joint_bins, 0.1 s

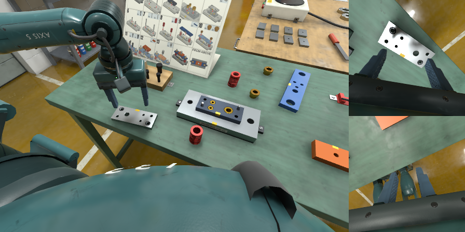R joints 99 72 -79 134 -74 102 -103, 309 -266 146, 0 0 -100, -23 -97 0, 36. L joints 94 73 -89 133 -86 93 90, 329 270 77, 0 0 -100, -50 87 0, 76. Torso joints 338. Base. Head 24 52. Camera 98 31 409, 56 25 -79, 41 -91 0

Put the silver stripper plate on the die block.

128 128 128 128 128 128 128 83 126 128 128 128 127 127 153 176 128 128 128 128 128 128
